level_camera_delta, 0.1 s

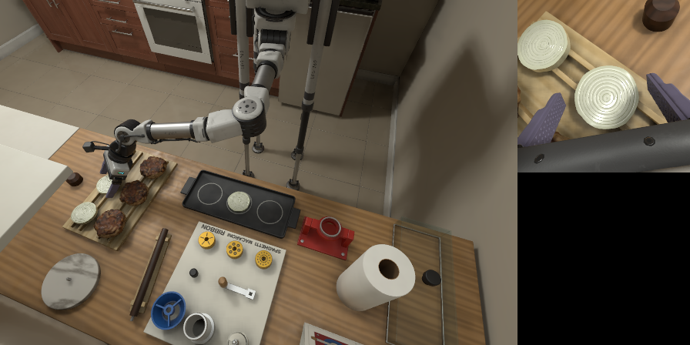R -513 742 468, -57 76 -31, -48 -1 88, 98. Base. Camera 786, 0 83 56, 100 0 0

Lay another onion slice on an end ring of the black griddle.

R499503499500500500500
